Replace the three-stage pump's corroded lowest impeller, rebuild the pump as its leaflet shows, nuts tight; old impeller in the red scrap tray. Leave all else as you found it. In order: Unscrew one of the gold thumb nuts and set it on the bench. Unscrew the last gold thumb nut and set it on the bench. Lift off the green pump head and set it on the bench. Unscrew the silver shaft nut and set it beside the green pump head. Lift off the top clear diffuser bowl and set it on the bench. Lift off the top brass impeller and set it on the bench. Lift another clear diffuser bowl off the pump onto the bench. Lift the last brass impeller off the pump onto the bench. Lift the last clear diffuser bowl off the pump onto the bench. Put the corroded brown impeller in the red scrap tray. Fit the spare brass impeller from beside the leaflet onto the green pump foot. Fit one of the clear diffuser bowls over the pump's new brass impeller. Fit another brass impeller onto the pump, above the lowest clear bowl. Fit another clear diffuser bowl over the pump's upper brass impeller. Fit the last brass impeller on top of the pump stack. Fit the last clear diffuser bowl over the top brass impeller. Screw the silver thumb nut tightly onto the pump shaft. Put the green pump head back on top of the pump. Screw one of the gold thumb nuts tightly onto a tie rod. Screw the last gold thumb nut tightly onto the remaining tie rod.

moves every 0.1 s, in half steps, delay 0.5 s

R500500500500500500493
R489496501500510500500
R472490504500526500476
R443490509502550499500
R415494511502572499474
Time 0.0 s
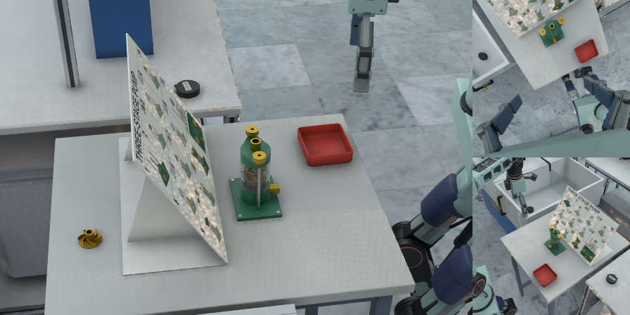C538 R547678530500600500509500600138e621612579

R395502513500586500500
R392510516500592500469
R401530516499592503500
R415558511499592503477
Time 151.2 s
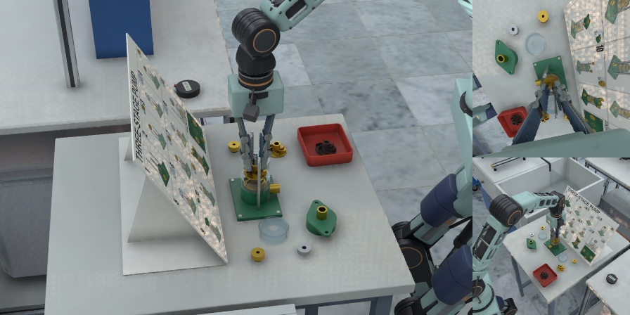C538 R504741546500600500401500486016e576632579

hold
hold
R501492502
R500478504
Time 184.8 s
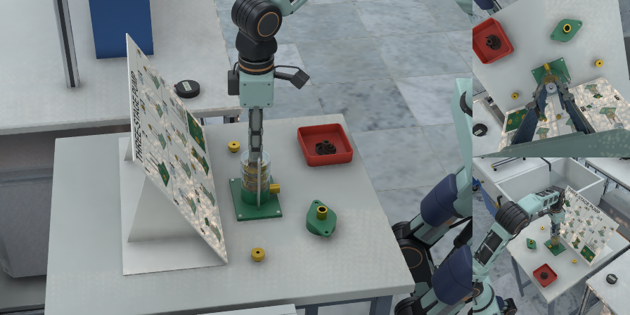C538 R504732546500600500500500400025e575632590

R501502502500580500500
R501502502500598500500
R500502500500606500500
R500502500500608500500
R500502500500610500500
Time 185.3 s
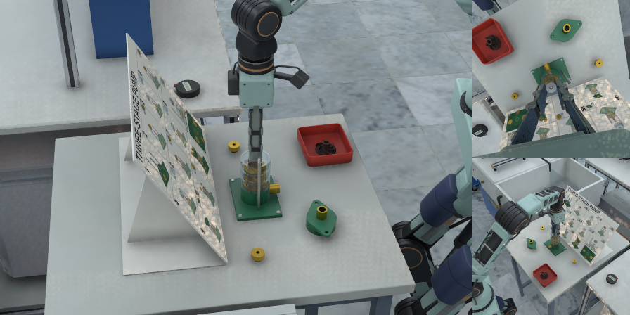C538 R504732546500600500488500401024e575632589

R500502500501608502500
R500502500503608501500
R500502500502608499500
R500502500500608500500
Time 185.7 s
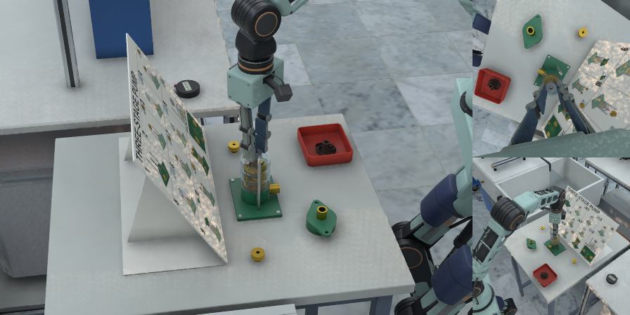C538 R504732547500600500421500438024e577630584

R500502500501610502500
R500502500502610499500
R500502500502608499500
R500502500503606501500
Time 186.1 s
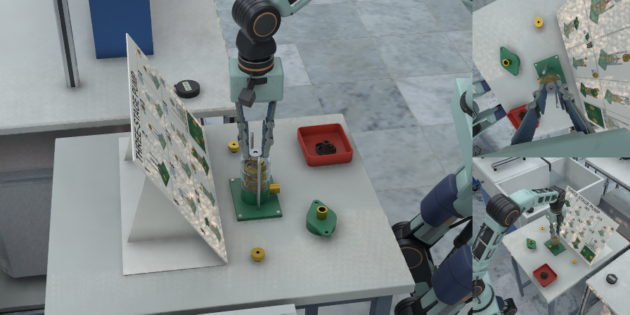C538 R504732547500600500401500516024e579629579

R500502500501608502500
R498502501503610501500
R498502501502610499500
R498502501503608501500
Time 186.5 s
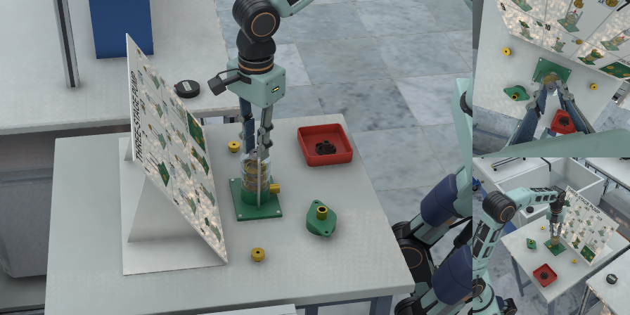C538 R505732546500600500445500584024e581628574

R498502501503608501500
R498502501502608499500e508504468
R498502501502610499500
R498502501502608499500
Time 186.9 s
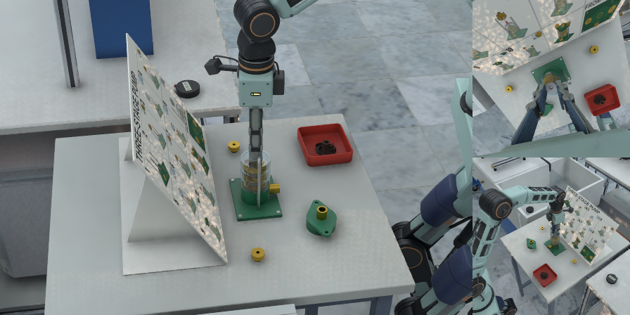C538 R505732546500600499525501597024e582628569

R499502503503608498500
R499502503503608498500
R499502503502600499500
R499502503502584499510
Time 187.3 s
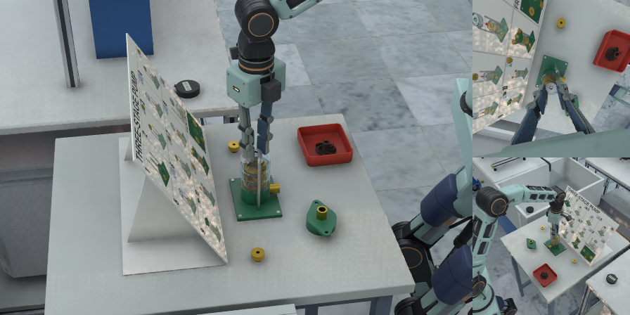C538 R505732546500600499588501548024e584629563

R501502502502550499505
R501502502502518499500
hold
R499500498500494500500
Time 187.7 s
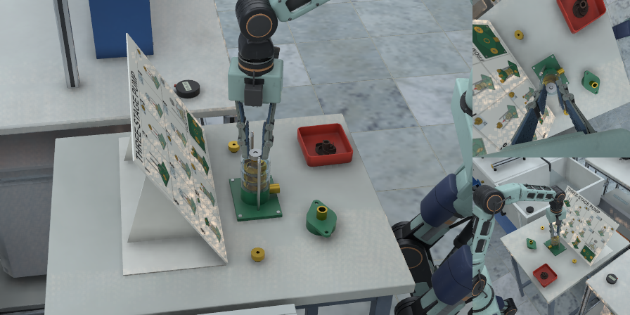C538 R504733546500600500595500470024e585630558

R499500498498460501500
R500500500498424501500
R501500502500404500500
R500500500500394500500
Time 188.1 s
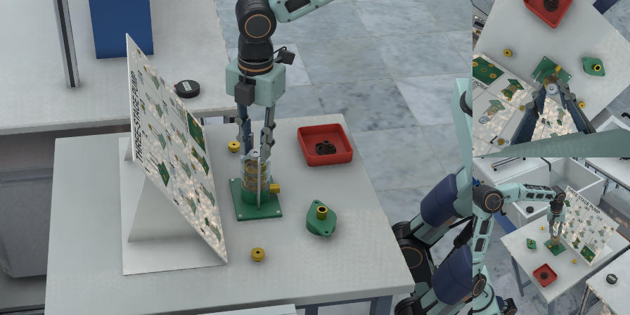C538 R504733547500600500586500449030e585630557

R499500498500390500500
R500500500500390500500
R500500500499390498500
R500500500499392498500
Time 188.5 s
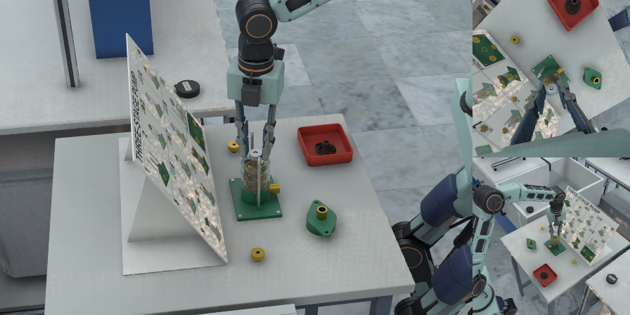C538 R504733546500600500600500495030e585629560

R500500500497390499500
R500498500498392501500
R500498500500392500500
R500500500500390500500
